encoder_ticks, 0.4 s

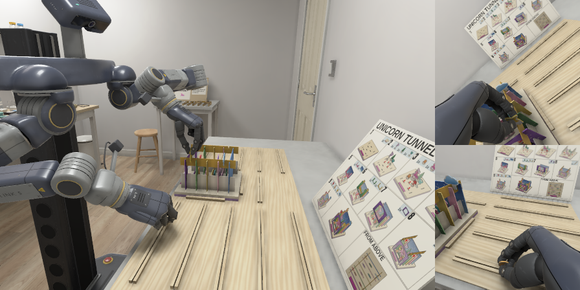R joints 106 64 -95 118 87 -51 18, 401 -265 838, 7 57 -82, 100 -4 5, 0, tips 15 39 124, 24 52 125, 6 52 125, -10 43 56, -22 42 51. L joints 1 105 -86 100 65 -95 94, 428 -78 952, 7 1 -100, -100 7 -7, 0, tips 14 -40 124, 24 -53 125, 7 -52 125, -10 -43 55, -22 -42 50. Torso joints 455. Base. Camera 605 -808 1197, -13 95 -29, 99 14 1
3256,2778,967,3389,3042,1472,2253,0,15,39,124,24,52,125,6,52,125,-10,43,56,-22,42,51,2061,3247,1066,3190,2787,966,3113,0,14,-40,124,24,-53,125,7,-52,125,-10,-43,55,-22,-42,50,455,0,0,2048

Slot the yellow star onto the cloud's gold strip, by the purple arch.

3256,2778,967,3389,3041,1472,2253,0,15,50,121,23,47,123,6,47,122,-11,42,57,-22,42,51,2061,3242,1061,3190,2781,969,3115,0,14,-51,120,23,-50,124,6,-46,122,-10,-43,55,-22,-42,50,455,0,0,2048
